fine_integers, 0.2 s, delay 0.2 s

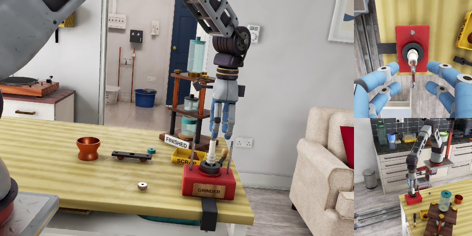R 643 -465 192, 1 -1 -100, 100 2 1, 43, tips 18 -29 147, 18 30 147, -18 28 147, -18 -28 147. Base. Camera -230 -342 454, 96 0 -26, 3 -100 10
64320,-46512,19171,21941,22321,-34,4295,1821,-2923,14665,1842,2973,14694,-1842,2828,14659,-1842,-2844,14661,0,0,0

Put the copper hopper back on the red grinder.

65693,-42771,23409,21935,22362,-36,7706,1821,-4796,14667,1842,4852,14699,-1842,4803,14670,-1842,-4725,14671,1,0,1
